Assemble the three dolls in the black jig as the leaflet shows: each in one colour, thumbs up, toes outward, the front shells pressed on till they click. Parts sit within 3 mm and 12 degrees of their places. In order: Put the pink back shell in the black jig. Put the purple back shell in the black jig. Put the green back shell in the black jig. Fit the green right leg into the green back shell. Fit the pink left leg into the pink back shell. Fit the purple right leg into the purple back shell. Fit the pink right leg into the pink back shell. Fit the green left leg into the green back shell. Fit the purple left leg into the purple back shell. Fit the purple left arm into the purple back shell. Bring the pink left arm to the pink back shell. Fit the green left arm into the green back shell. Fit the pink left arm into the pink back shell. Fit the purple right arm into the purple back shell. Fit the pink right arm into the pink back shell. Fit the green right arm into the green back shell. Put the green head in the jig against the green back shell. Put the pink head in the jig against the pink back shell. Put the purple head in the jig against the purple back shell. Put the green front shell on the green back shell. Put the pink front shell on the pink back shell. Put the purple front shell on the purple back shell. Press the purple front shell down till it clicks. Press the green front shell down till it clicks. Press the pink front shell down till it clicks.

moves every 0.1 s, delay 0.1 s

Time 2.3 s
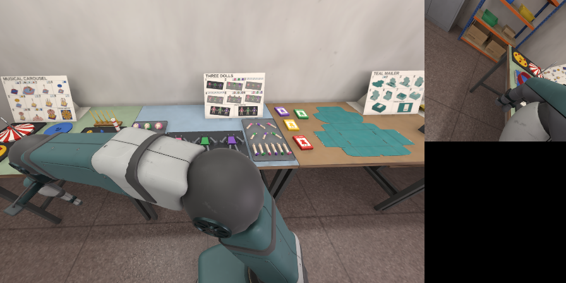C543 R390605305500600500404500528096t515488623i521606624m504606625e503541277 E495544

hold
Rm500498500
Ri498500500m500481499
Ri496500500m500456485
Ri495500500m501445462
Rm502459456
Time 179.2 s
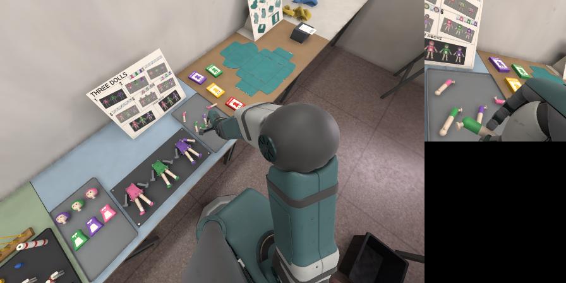C565 R494671353473596507496492600003t515533624i516559626m507544566e529549277 E553566

hold
hold
B494500500
B483500500
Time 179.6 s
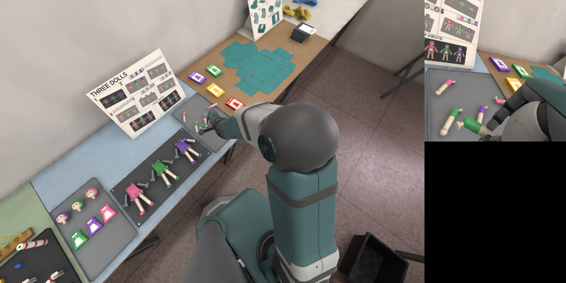C565 R494671353473596507496492600003t515533624i516559626m507544567e529550277 E553566

B470500500
B459500501
R500500499 B449500501
B441500500
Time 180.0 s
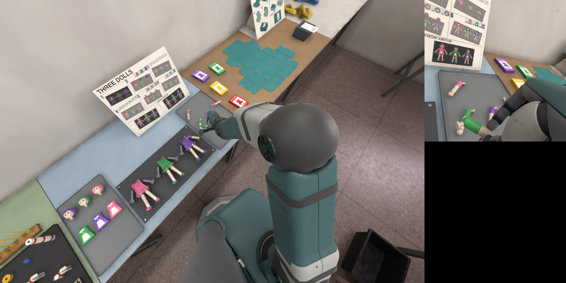C565 R494671353473596507496492600003t515533624i516559626m507544567e527550275 E553566

B435500499
B431500499
B430500499
B431500499
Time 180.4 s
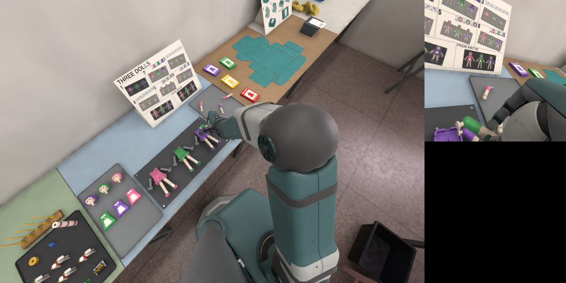C565 R494671353473596507496492600003t515533624i516559626m507544567e527550275 E553566

B436500499
B442500499
B450500499
B460500499
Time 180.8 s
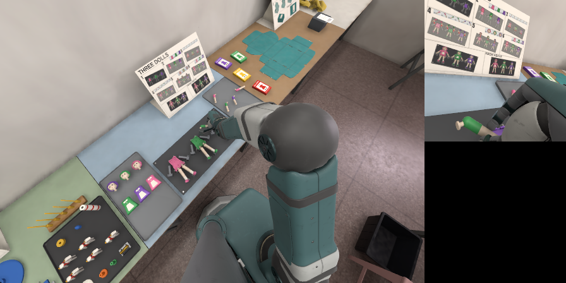C565 R494671353473596507496492600003t515533624i516559626m507544567e528550276 E553566

B472500499
B484500500
hold
hold
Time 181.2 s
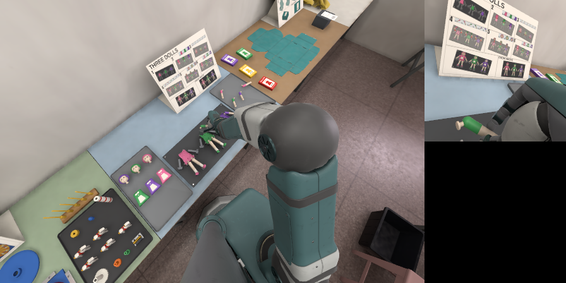C565 R494671353473596507496492600003t515533624i516559626m507544567e530550277 E553566

hold
hold
hold
R505504502498503501500
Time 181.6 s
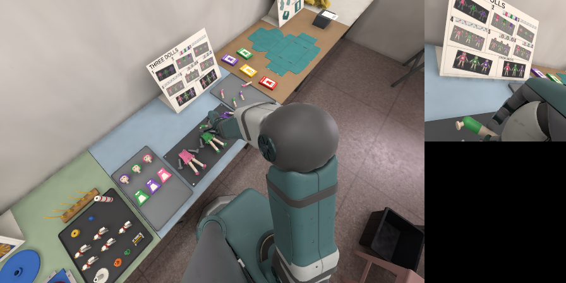C565 R494671353473596507496492600003t515533624i516559626m507544567e530550277 E553566

R510509504496506502500
R516516506493509503500
R518521507492510503500
R514525505494508502500
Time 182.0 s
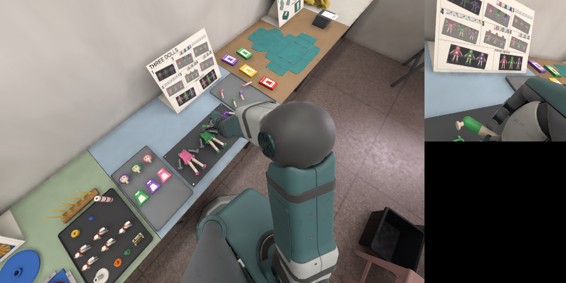C565 R498676355470595502505499600003t515533624i516559626m507544567e531553281 E553566

R508525503497504501500
R503520501
R502514500
R501507500
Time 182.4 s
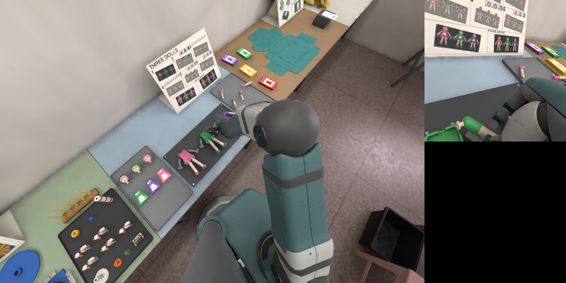C565 R501685356469595500511504599003t515533624i516559626m507544567e530559286 E553566

hold
hold
hold
R500502499
R500503500
